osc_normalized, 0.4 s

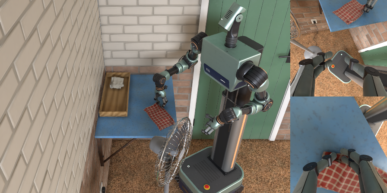R 295 -337 839, -7 4 -100, -41 91 6, 10, tips 0 -14 145, 12 12 147, -12 14 147. L 248 104 941, 17 -54 -83, -80 -56 20, 30, tips 0 24 146, 12 -23 147, -12 -23 147. Base. Camera 1284 1107 2322, -40 -67 -63, -86 51 -1

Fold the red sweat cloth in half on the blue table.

[0.017, 0.057, 0.115, -0.025, -0.009, -0.128, 0.71, 0.000, 0.013, 0.000, 0.000, 0.000, 0.000, 0.000, -0.029, -0.009, 0.000, 0.000, 0.000, 0.000, 0.000, 0.000, 0.53, 0.000, 0.000, 0.000, 0.000, 0.000, 0.000, 0.000, 0.000, 0.000, 0.000, 0.000, 0.000]
